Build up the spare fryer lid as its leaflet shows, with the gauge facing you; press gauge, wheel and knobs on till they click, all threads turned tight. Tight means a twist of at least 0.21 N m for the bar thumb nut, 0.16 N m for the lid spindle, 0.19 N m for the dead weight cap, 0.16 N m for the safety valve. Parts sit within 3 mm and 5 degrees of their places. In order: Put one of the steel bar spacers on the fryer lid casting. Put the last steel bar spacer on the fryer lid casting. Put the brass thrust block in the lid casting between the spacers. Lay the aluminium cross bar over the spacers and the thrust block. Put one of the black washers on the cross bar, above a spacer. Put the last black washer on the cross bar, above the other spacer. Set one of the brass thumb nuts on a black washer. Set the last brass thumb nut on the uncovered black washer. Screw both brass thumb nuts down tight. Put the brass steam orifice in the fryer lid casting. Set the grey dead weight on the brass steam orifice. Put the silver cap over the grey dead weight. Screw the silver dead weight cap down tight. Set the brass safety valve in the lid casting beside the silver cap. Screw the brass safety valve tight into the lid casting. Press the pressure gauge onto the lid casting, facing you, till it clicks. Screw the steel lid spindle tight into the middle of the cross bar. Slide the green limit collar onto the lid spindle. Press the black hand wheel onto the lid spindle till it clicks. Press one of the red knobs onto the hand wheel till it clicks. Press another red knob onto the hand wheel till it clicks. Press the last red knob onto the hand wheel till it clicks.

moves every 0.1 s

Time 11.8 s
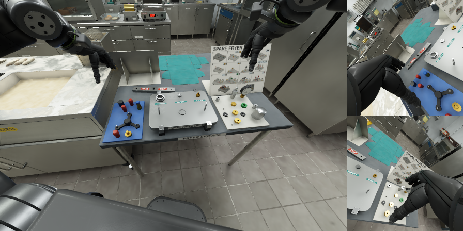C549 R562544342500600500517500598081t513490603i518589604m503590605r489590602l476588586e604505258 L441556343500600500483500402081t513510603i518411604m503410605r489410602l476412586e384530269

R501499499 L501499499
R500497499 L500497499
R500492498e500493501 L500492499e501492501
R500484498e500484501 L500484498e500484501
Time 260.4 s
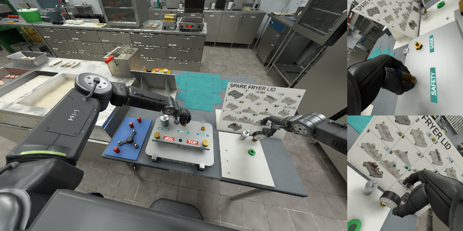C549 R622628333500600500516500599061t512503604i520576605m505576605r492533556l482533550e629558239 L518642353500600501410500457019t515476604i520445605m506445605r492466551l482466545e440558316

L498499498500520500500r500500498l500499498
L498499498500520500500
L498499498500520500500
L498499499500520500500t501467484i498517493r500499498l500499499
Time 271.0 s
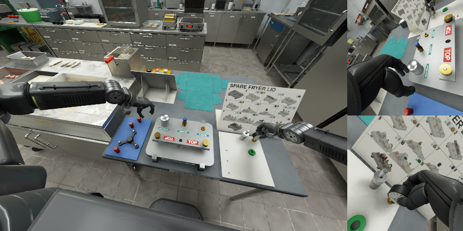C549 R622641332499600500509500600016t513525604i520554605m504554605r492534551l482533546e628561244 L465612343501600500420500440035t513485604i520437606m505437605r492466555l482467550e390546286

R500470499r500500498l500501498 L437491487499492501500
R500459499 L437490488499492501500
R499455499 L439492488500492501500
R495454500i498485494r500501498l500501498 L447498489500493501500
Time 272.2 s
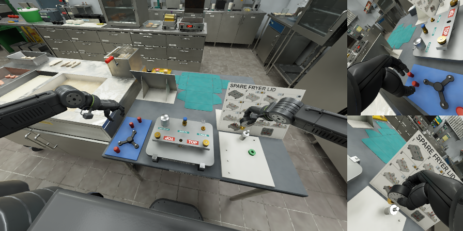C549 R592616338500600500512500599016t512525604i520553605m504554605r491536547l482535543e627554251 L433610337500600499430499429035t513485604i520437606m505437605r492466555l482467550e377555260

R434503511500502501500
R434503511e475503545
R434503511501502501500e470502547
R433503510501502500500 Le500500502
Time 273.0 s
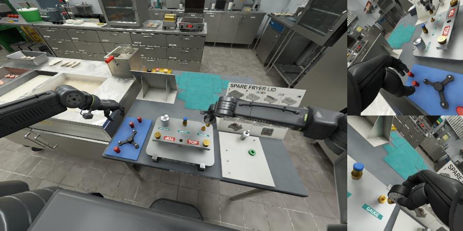C549 R549621345500600500516500599016t512525604i520553605m504554605r491536547l482535543e607558279 L433610337500600499430499429035t513485604i520437606m505437605r492466555l482467550e377555259

hold
hold
hold
hold
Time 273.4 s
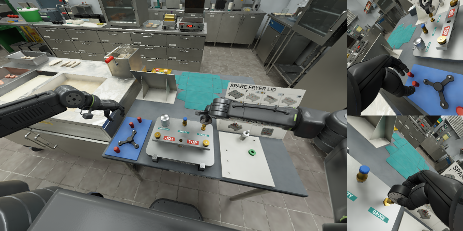C549 R546622345499600500516500599016t512525604i520553605m504554605r491536547l482535543e604559281 L433610337500600499430499429035t513485604i520437606m505437605r492466555l482467550e377555259

hold
hold
R502500499t505529487i497485494r500501500 L502499499
R503500498 L503499499
hold
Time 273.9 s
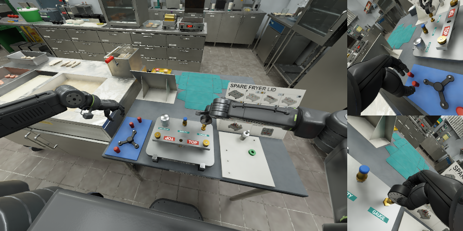C549 R546623346499600500516500599016t513525604i520554605m504554605r491536547l482535543e605559281 L433610337500600499430499429035t513485604i520437606m505437605r492466555l482467550e377555260

R502499498
hold
R501499499 L501499498
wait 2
R500500500
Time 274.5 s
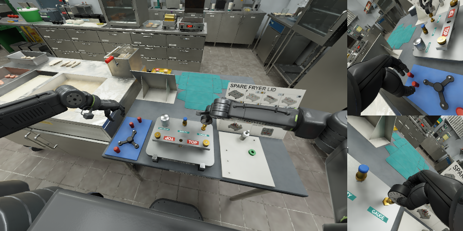C549 R547623345499600500516500599016t514525604i519554605m504554604r491536547l482535543e605559281 L434610337500600499430499429035t513485604i520437606m505437605r492466555l482467550e377555260

R500501500t503529487
R500503500500499501500
R500504500
R501505499
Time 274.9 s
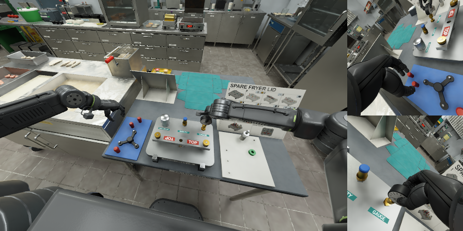C549 R546624346499600500516500599016t513525604i519554605m504554604r491536547l482535543e605560281 L434610337500600499430499429035t513485604i520437606m505437605r492466555l482467550e377555260

R501505499500500500500
R501505499
R500505499t502528487m500487495
R500505498
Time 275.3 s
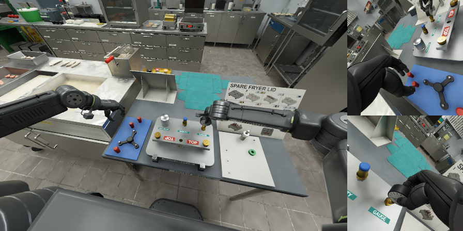C549 R546626346499600500516500599016t513525604i519554605m504554605r491536547l482535543e604561281 L434610337500600499430499429035t513485604i520437606m505437605r492466555l482467550e377555260

R501505498
R501505498
R501505499
hold
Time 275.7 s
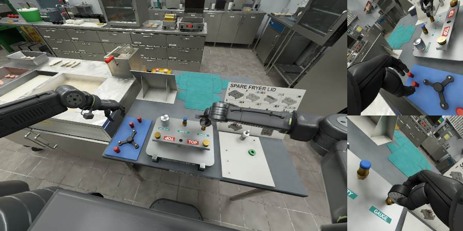C549 R546628346499600500516500599016t513525604i519554605m505554605r491536547l482535543e604563281 L434610337500600499430499429035t513485604i520437606m505437605r492466555l482467550e377555260

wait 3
R501500499
R501501499
R500503499
R500504498
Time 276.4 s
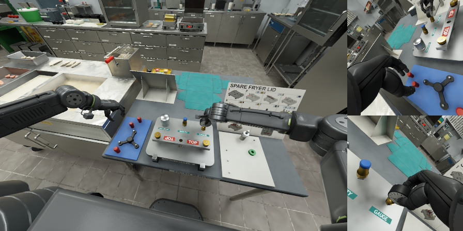C549 R546629346499600500516500599016t512525604i519554605m505554605r491536547l482535543e604563281 L434610337500600499430499429035t513485604i520437606m505437605r492466555l482467550e377555260

R500505498
R501506498
R501507498
R501509498
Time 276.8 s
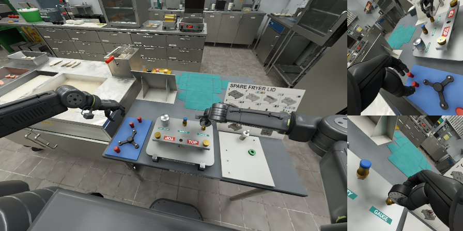C549 R546629346499600501516500599016t512525604i519554605m505554605r491536547l482535543e604564281 L434610337500600499430499429035t513485604i520437606m505437605r492466555l482467550e377555260

R500510498
R500511498
R501512498
R501513498
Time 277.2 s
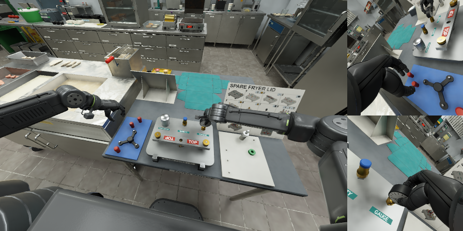C549 R547630347499600501516499599016t512525604i519553605m504554605r491536547l482535543e604564282 L434610338500600499430499429035t513485604i520437606m505437605r492466555l482467550e378555261

R501513498
R500513498
R500512498
hold
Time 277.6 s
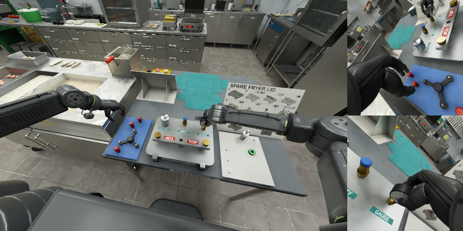C549 R546631347499600501516499599016t511525604i519553604m504554605r491536547l482535543e604565282 L434610338500600499430499429035t513485604i520437606m505437605r492466555l482467550e378555261

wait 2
R501508498
R501504497
R501499497
hold
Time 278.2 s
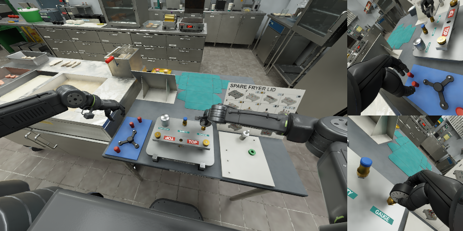C549 R546631347499600500516500599016t511525604i519554605m505554605r491536547l482535543e604565281 L434610338500600499430499429035t513485604i520437606m505437605r492466555l482467550e378555261

R501499498
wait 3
R500499498i498485495m500486493
R500498498
hold
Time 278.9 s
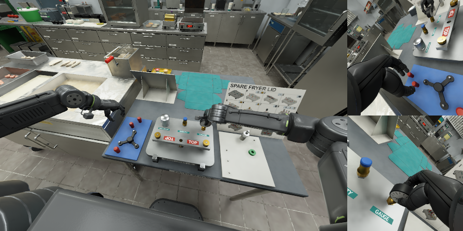C549 R546631346499600500516500599016t512525604i519554605m505554605r491536547l482535543e604565281 L434610337500600499430499429035t513485604i520437606m505437605r492466555l482467550e377555259

hold
hold
R501497498
R501496498
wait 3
Rt502515495i500492497m500493497
R501493498t500499500i500499500m500499500
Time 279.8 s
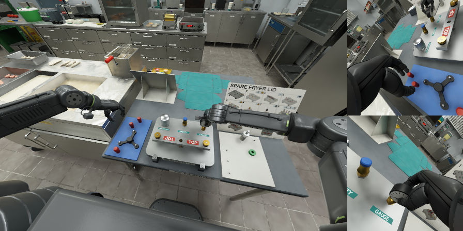C549 R546631346499600500516500599017t512525604i519554605m505554605r491536547l482535543e604564280 L434610337500600499430499429035t513485604i520437606m505437605r492466555l482467550e377555259

R505480497i500501500m500501500e503488499
R510468496500499500500t500498500i499501500m500501500e510481494
R517469495500494500500t500498500i499502500m500501500e516480488
R522478495500488500500t500497500i499502500m500502500e521484482
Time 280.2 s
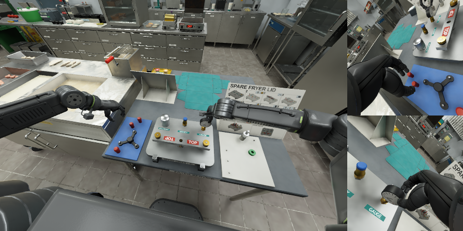C549 R550622345499600500512500599022t512523604i519558605m506557606r491536547l482535543e607560279 L434610337500600499430499429035t513485604i520437606m505437605r492466555l482467550e377555260

R526489495500483500500t500491500i500508499m500508499r500498502l500499503
R528497495500480500500i501507500r500498503
R530501494500479500500t501493501m500506500r500498506l501498505
R534503493500478500500l500500503
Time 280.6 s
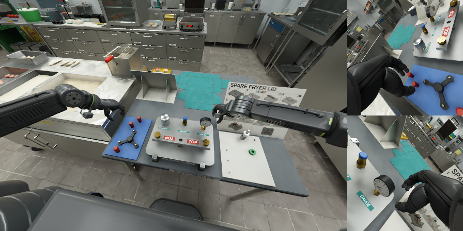C549 R558619344499600500491500600037t512515604i519564605m506565605r491534550l482534546e615556271 L434609337500600499430499429035t513485604i520437606m505437605r492466555l482467550e377555260

R536504492500478500500l500500503
R538504492500478500500r500500502e516492477
R537504492500478500500r500500502e513493480
R538504493501478500500l501500501
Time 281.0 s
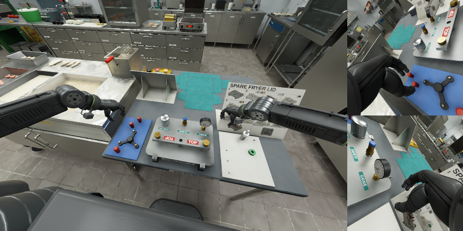C549 R572622341499600499462500592039t513513605i519565605m506565605r491534554l481534549e621554262 L434610337500600499430499429035t513485604i520437606m505437605r492466555l482467550e377555260

R537505493501478500500
R538504493501478500500r500500501
R537503493500477500500l500499501
R537503492500477500500
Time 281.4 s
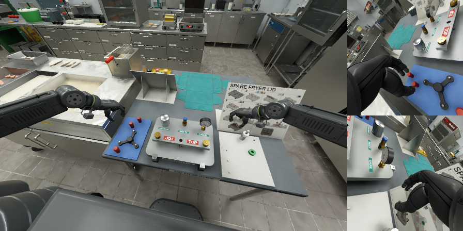C549 R584623340499600500442500581039t513513605i519565605m506565605r491534555l482533550e624556256 L434610337500600499430499429035t513485604i520437606m505437605r492466555l482467550e377555260

R536504492501477500500
R536504492501477500500
R536504492501477500500
R535505493500478499500
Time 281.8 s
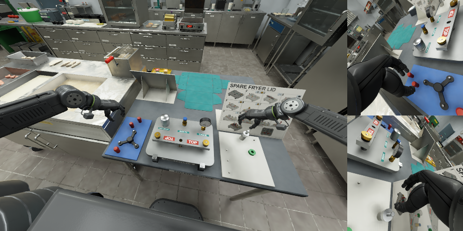C549 R598625337499600500420499559039t513513605i519565605m506565605r491534556l482533550e625561254 L434610337500600499430499429035t513485604i520437606m505437605r492466555l482467550e377555260

R529509494500482499500
R521513495500487499500
R511511496
R505505498500497500500
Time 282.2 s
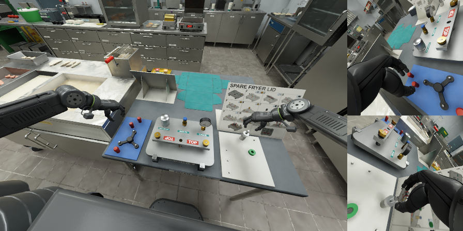C549 R605629336499600500412499547039t513513605i519565605m506565605r491534556l482533550e623564256 L434610337500600499430499429035t513485604i520437606m505437605r492466555l482467550e377555260

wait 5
R499500499
hold
hold
hold
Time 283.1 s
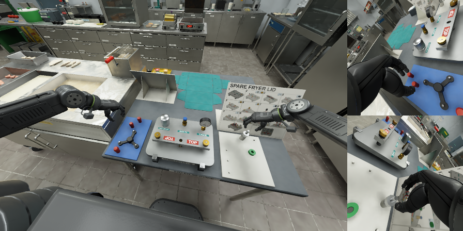C549 R605629336499600500412499547039t513513605i519565605m506565605r491534556l482533550e623564256 L434610337500600499430499429035t513485604i520437606m505437605r492466555l482467550e377555260

R500509499
R500518499e496506506
R501526499e494509507
R501527499
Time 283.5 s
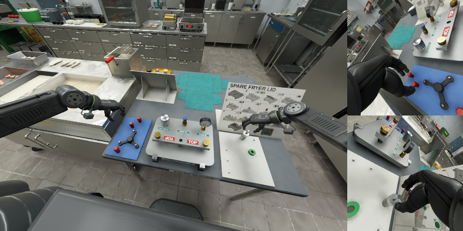C549 R605634336499600500412499547039t513513605i519565605m506565605r491534556l482533550e622566258 L434610337500600499430499429035t513485604i520437606m505437605r492466555l482467550e377555260

R501528498
R501525498
R501518498
hold
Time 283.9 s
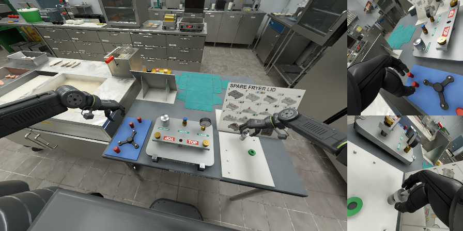C549 R606644335499600500412499547039t513513605i519565605m506565605r491534556l482533550e620571259 L434610337500600499430499429035t513485604i520437606m505437605r492466555l482467550e377555260

hold
hold
R499500499t500503500i501497500m500497500
Rt500509500i501491500m500491500
Rt500504500i500496500m500496500
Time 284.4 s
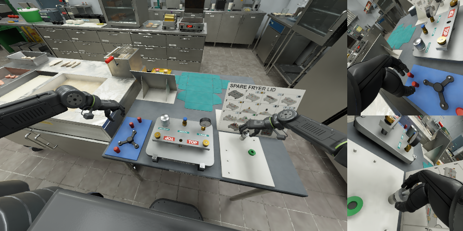C549 R606644336499600500412499547033t513516605i520561606m506562605r491534556l482533550e620571260 L434610337500600499430499429035t513485604i520437606m505437605r492466555l482467550e377555260

R499500499t500509498i499496499m500496499r500500499l501500499
Rt501516496i499494498m499494497r500500497l501500498
Rt502523493i499489497m499489496
Ri499489497l501500498
